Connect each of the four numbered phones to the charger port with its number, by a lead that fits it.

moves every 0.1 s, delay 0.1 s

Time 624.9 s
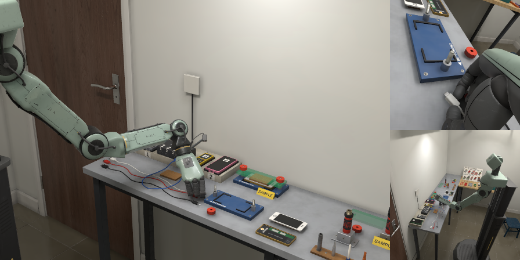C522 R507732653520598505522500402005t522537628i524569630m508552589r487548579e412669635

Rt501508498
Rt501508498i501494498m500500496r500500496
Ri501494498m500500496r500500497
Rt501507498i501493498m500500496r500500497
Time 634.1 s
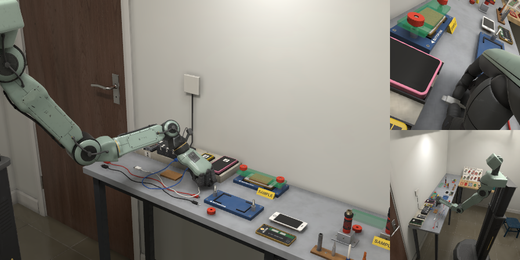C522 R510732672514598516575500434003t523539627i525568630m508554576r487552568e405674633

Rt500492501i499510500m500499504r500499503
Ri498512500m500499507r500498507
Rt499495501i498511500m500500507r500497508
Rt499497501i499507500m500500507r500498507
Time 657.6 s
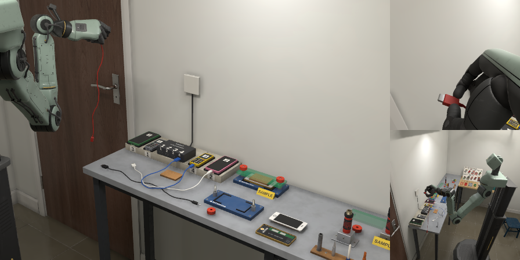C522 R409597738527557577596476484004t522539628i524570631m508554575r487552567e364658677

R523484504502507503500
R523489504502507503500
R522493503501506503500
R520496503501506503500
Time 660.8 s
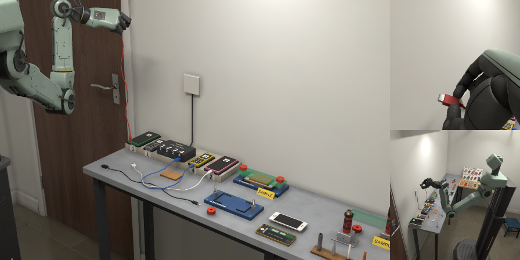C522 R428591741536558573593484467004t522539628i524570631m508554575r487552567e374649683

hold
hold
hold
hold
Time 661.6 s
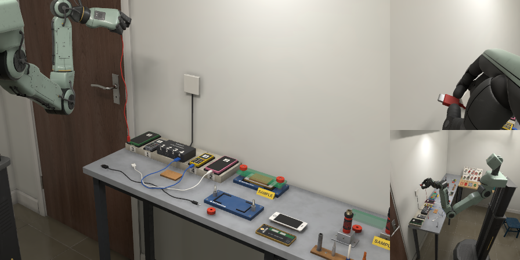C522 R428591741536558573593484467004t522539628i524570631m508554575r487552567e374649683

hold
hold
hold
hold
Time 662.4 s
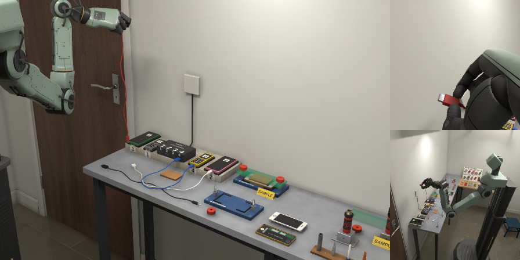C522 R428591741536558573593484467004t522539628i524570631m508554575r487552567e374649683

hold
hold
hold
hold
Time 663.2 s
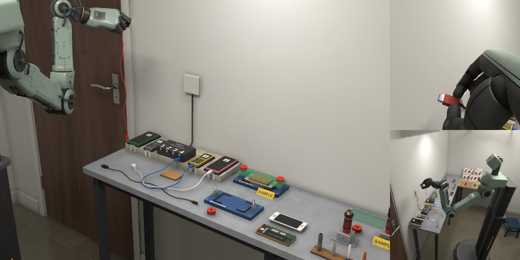C522 R428591741536558573593484467004t522539628i524570631m508554575r487552567e374649683

R500520500
R500527500
R499529499
R499525499
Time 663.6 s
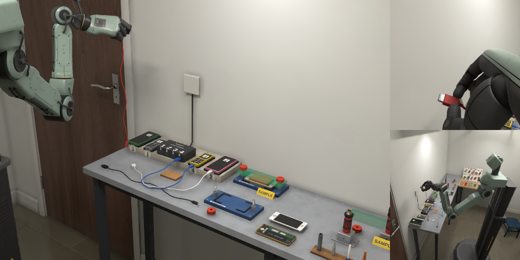C522 R428602741536558573593484467004t522539628i524570631m508554575r487552567e372658676

R499518499
R499512498
R499508498
R499507499
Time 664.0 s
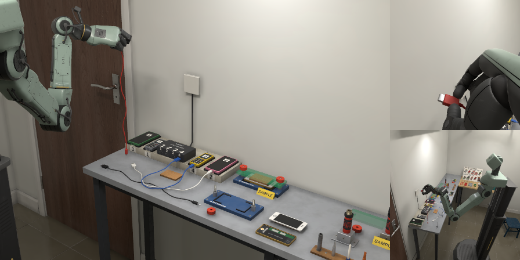C522 R427609740536557573593484467004t522539628i524570631m508554575r487552567e371662671

R499507499
R499508498
R499508498
R499508498t500504499r500500501
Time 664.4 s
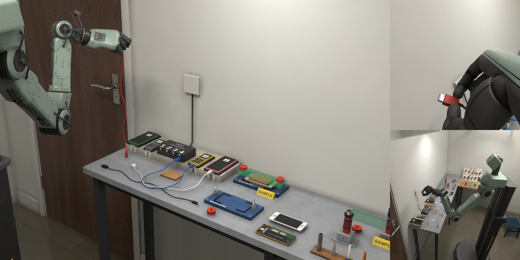C522 R427612740536558573593484467004t522539628i524570631m508554575r487552567e371665669

R497511496
R495515493
R493520489
R491527485
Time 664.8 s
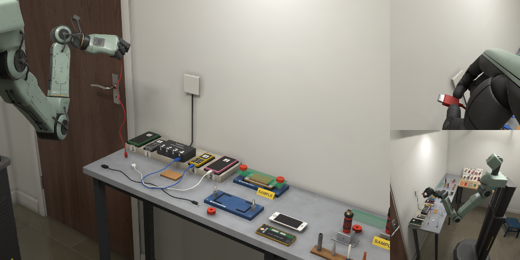C522 R425617738536558573593484467004t522539629i524570631m508554575r487552568e369670663

R489534481
R488540477
R488545474
R489548473
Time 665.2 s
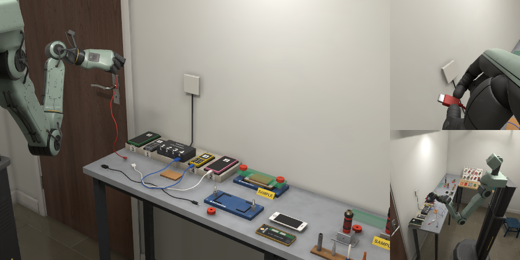C522 R420633728536557573593484467004t522539629i524570631m508554575r487552568e364682644

R493548473500501501500
R500548475501503501500
R512547479500505501500
R523547484500507501500
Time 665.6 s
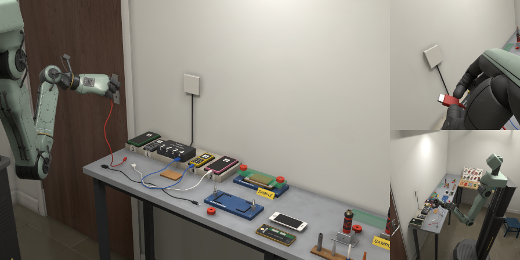C522 R420657716539557572592485463004t522539629i524570631m508554575r487552568e361689620

R533546487501509502500t501506498
R539545489501510503500i501493496
R540543490499511504500t501507498m500500501
R540542490496512505500t501508497i502491495
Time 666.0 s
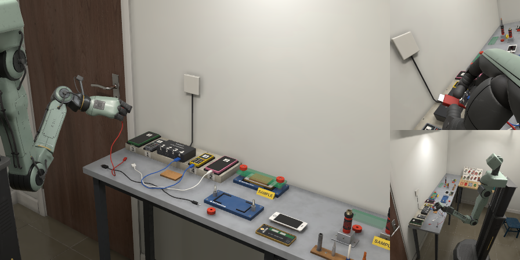C522 R436677711546558567586489450004t523539629i524570631m508554575r487552568e361690612

R540541490492511508500t501509496i502490494
R540540491488511512500t501510496i502489494
R540539491483511515500t501511495i502488493
R540539492481511517500
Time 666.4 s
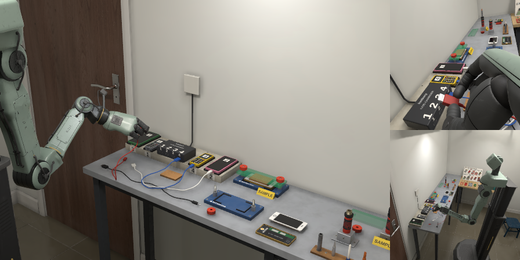C522 R454696705544576548578493438004t523539629i524570631m508554576r487552568e368688622

R536536493481510517500
R532532495482508516500
R527527498484507515500
R521522501485505515500
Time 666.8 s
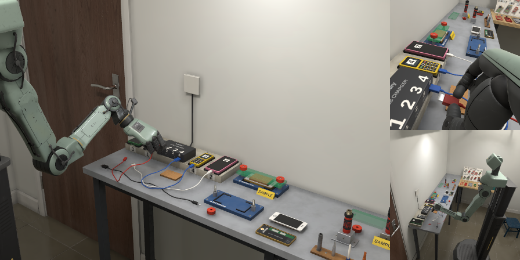C522 R467712702528594520571494430004t523539629i524570631m508554576r487552568e382681638

R516518504486504513500
R511514507488502511500
R507510507492501508500
R504505505496500504500
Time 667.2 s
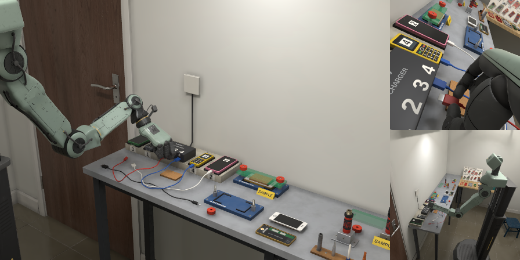C522 R472719703513599503569493428004t523539629i524570631m508554576r487552568e392672651

R502502503
R500501501500500500500t500509497i502490495m500500499
Rt500505498i501493496r500500499
Ri501494496
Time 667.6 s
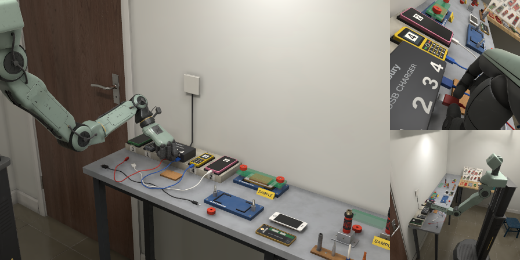C522 R473720704511599501569493428004t523539629i524570631m508554576r487552568e393671652

hold
Rt500505498i501494497
hold
hold
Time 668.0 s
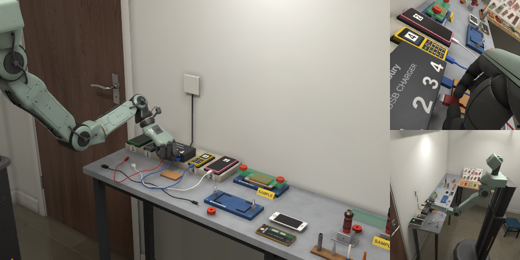C522 R473720704511599501569493428004t522539629i524570631m508554575r487552567e393671652

hold
hold
hold
hold
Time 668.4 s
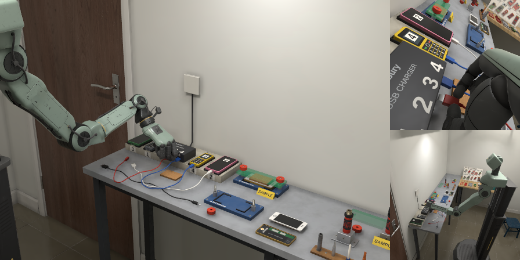C522 R473720704511599501569493428004t522539629i524570631m508554575r487552567e393671652

hold
hold
hold
hold
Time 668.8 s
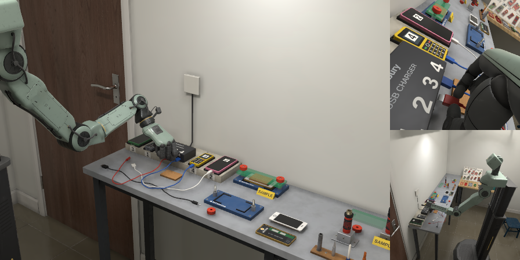C522 R473720704511599501569493428004t522539629i524570631m508554575r487552567e393671652

hold
hold
R501499502501500499500
R502498504503499497500
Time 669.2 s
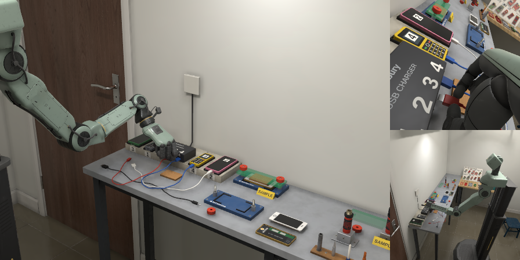C522 R473720704511599502569493428004t522539629i524570631m508554575r487552567e393671652

R502499504
R502500502500500500500
R502500502498502502500
R502500502496503503500
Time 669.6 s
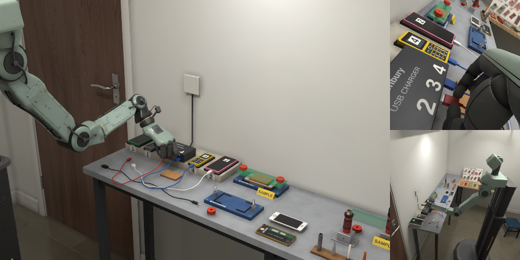C522 R474720706512599502569493428004t522539629i524570631m508554575r487552567e394670653

R501500502496503503500
R501500502497503502500
R501500502500501500500r500500501
R501500502503498498500t501506498i501492496
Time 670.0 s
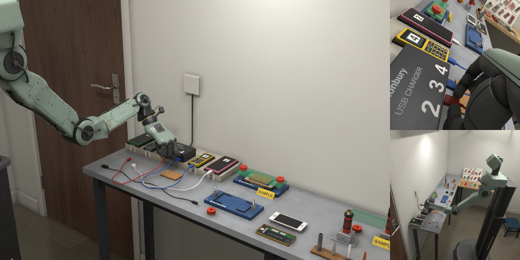C522 R474720706509600498566492426004t522539629i524570631m508554575r487552567e396666656

Rt502507497i502491495
R501500501501499499500t502509497i502490495
Rt502510496i502489494
Rt502511496
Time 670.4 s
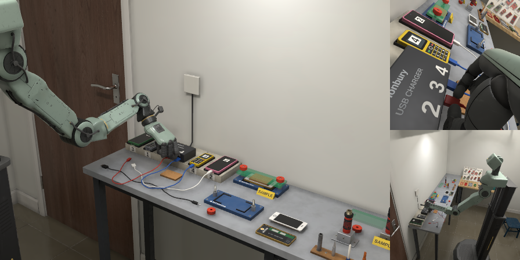C522 R474720706511599501568493427004t522539629i524570631m508554575r487552568e395668655

Rt502511495
hold
hold
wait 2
Rt504518491i504482489m500500502r500499501
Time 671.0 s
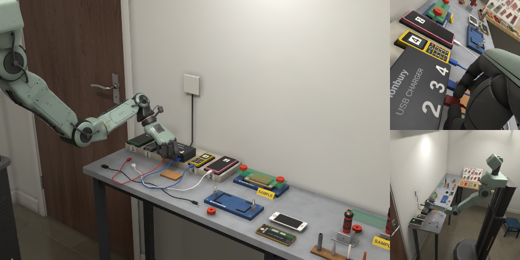C522 R474720706511599501568493427003t521539629i524570631m508554575r487552568e395668655

Rt505527484i506475482
R501500501500500498500t505528483i506474481m500500501
R502501502500500497500t505529483i506473481r500500499
R502501503499500497500m500500499
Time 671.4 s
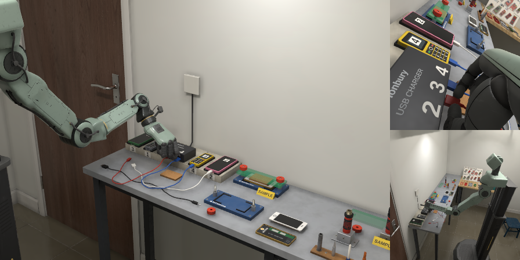C522 R474720706514599500567491427003t521540629i524570631m508554577r487551568e394668655

R502500505499501497500
R504500506501502500500
R505500506502501503500i506472479
hold
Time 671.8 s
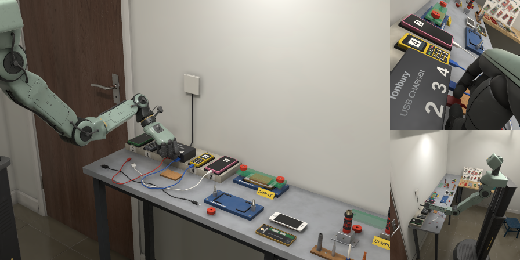C522 R475720707513599501566492425002t519541629i524571632m508554576r487551567e395667656

R503500504500500499500
hold
hold
R504500505501498500500
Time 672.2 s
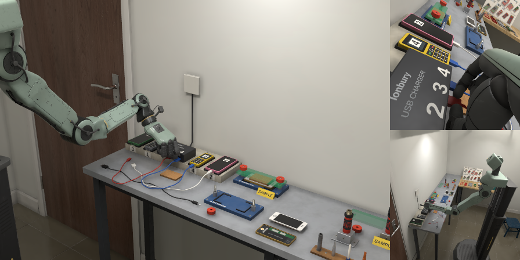C522 R475720707515599500566491425002t519541629i524571632m508554576r487551567e395667656

R505500506501496499500
R506501506502495499500
R504501505503496498500t509527483
R503501504504497498500
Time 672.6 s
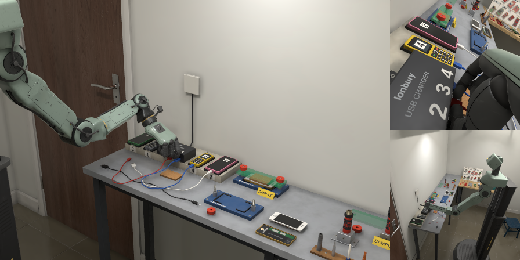C522 R476720709516599504570491429002t519541629i525571632m508554576r487551567e394669654

R503501504503498498500
hold
R503502504501500499500
hold
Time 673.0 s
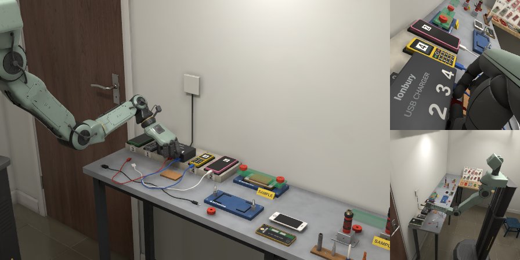C522 R476720709518598507570492429002t519541628i525571632m508554576r487551567e393670653

hold
Rt509527483
R502501503t505515493i503484491
R501501501t499500500i500499500
R501501501t499499500i499501500
